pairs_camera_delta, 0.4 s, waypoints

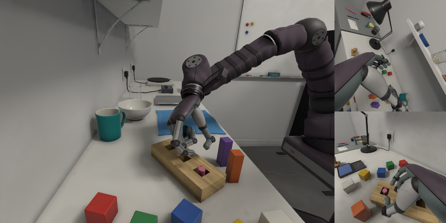R 80 101 395, 32 94 -14, -80 18 -57, 19, tips 15 17 122, 15 67 123, 7 35 79, -9 32 70, -22 32 62. L 279 -152 186, -86 0 52, 40 -64 66, 114, tips 15 24 137, 21 -109 141, 4 -109 141, -13 -110 136, -28 -111 118. Camera 298, 3 -94 -35

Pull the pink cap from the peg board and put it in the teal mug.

R: position x=+3 y=+31 z=-15 rotation rx=-0.1 ry=+0.0 rz=+0.1 grip=-14 thumb thumb_x=+1 thumb_y=+11 thumb_z=-3 index index_x=+2 index_y=-14 index_z=-4 middle middle_x=+0 middle_y=+0 middle_z=-3 ring ring_x=+0 ring_y=+1 ring_z=-3 little little_x=+0 little_y=+0 little_z=-3 | L: position x=+0 y=+0 z=+0 rotation rx=+0.0 ry=+0.0 rz=+0.1
